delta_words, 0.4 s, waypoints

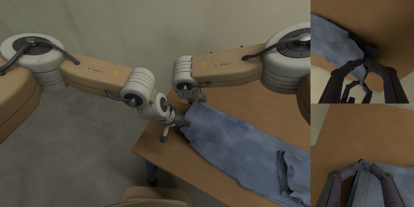R 200 446 417, 40 76 52, 87 -14 -47, 0, tips 0 -10 145, 0 6 144. L 112 456 280, 51 82 26, -82 37 44, 0, tips 0 10 145, 0 -6 144. Base. Head 3 49. Camera 1318, 0 75 66, 100 0 0

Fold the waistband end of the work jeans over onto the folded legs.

R left 1 up 11 away 1 tipaway 3 tipleft 6t500517492i500478488 L right 3 down 14 away 14 tipright 2t500487494i500518491 B500500500
